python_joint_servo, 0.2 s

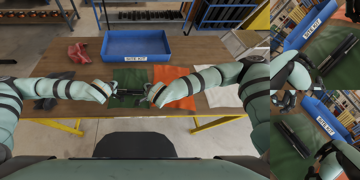R joints 73 43 -89 132 62 -103 138, 361 -55 69, -1 5 -100, 99 10 -1, 12, tips 14 22 91, 15 56 92, 6 37 63. L joints 58 51 -75 134 58 -104 125, 377 101 67, 0 -4 -100, -100 7 0, 12, tips 14 -22 91, 14 -57 92, 5 -36 62. Torso joints 303. Base. Head 0 55. Camera 99 1 557, 52 0 -86, 0 -100 0
right.servo_j([1.273, 0.756, -1.553, 2.306, 1.075, -1.804, 2.417])
right.gripper.move(0.012)
right.move_thumb(0.014, 0.022, 0.091)
right.move_index(0.015, 0.056, 0.092)
right.move_middle(0.006, 0.037, 0.063)
left.servo_j([1.012, 0.884, -1.312, 2.330, 1.018, -1.822, 2.189])
left.gripper.move(0.012)
left.move_thumb(0.014, -0.022, 0.091)
left.move_index(0.014, -0.057, 0.092)
left.move_middle(0.005, -0.036, 0.062)
torso.move(0.303)
base.move(0.000, 0.000, 0.000)
head.move(0.000, 0.959)

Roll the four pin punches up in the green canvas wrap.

right.servo_j([1.264, 0.758, -1.553, 2.309, 1.061, -1.796, 2.421])
right.move_middle(0.006, 0.037, 0.062)
left.servo_j([0.964, 0.974, -1.309, 2.409, 0.966, -1.771, 2.168])
left.move_thumb(0.014, -0.021, 0.090)
left.move_index(0.015, -0.057, 0.091)
